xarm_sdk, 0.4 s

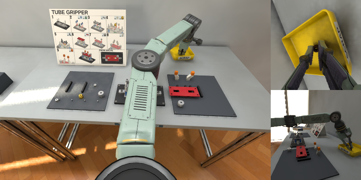R 988 -298 887, 50 -19 -85, -78 32 -53, 11. Base. Camera 236 1 1320, 68 1 -73, 1 -100 0
arm.set_servo_cartesian([987.9, -297.6, 887.1, -148.1, 0.9, -111.9])
arm.set_gripper_position(78)
base.move(0.0, 0.0, 0.0)

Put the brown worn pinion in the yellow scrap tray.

arm.set_gripper_position(172)
